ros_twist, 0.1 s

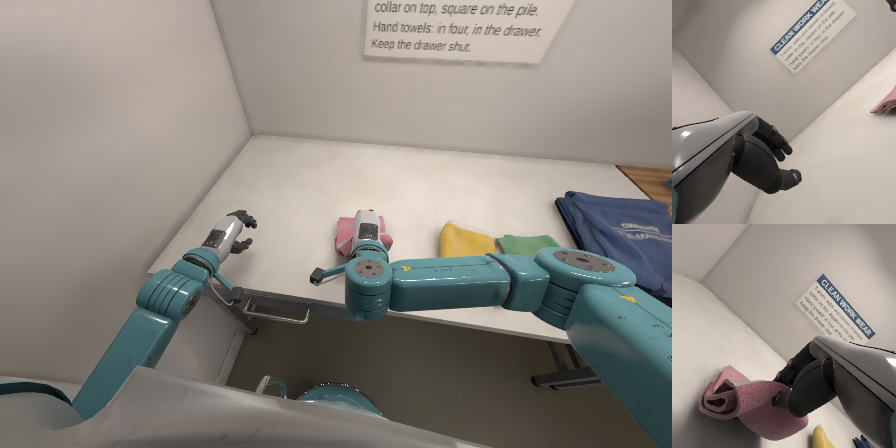R 472 7 946, 50 -1 -87, 87 0 50, 3, tips 8 31 124, 21 46 124, 3 51 128. L 440 287 925, 61 -1 -79, -79 0 -61, 24, tips 15 -27 124, 21 -66 125, 4 -66 125. Base. Head 10 50. Camera 140 14 1369, 63 11 -77, 18 -98 0

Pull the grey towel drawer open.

right_twist: {linear: {x: -0.073, y: 0.000, z: -0.090}, angular: {x: 0.03, y: -0.11, z: 0.00}}
right_gripper: {position: 0.000}
right_thumb: {thumb_x: 0.000, thumb_y: 0.000, thumb_z: 0.000}
right_index: {index_x: 0.000, index_y: 0.000, index_z: 0.000}
right_middle: {middle_x: 0.000, middle_y: 0.000, middle_z: 0.000}
left_twist: {linear: {x: 0.000, y: 0.000, z: 0.000}, angular: {x: 0.00, y: 0.00, z: 0.00}}
left_gripper: {position: 0.024}
left_thumb: {thumb_x: 0.000, thumb_y: 0.000, thumb_z: 0.000}
left_index: {index_x: 0.000, index_y: 0.000, index_z: 0.000}
left_middle: {middle_x: 0.000, middle_y: 0.000, middle_z: 0.000}
cmd_vel: {linear: {x: 0.000, y: 0.000}, angular: {z: 0.00}}
head: {pan: 0.00, tilt: 0.00}
